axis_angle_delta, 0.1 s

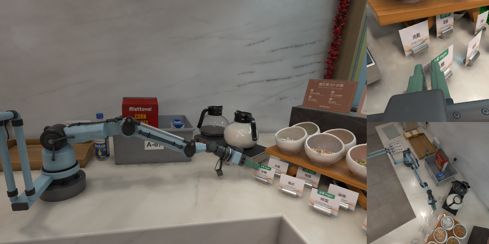R 773 -5 960, 92 -15 -37, -4 -96 29, 14. Camera 324 -747 1362, 17 95 -26, 99 -16 3

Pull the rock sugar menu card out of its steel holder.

gripper: 0.0
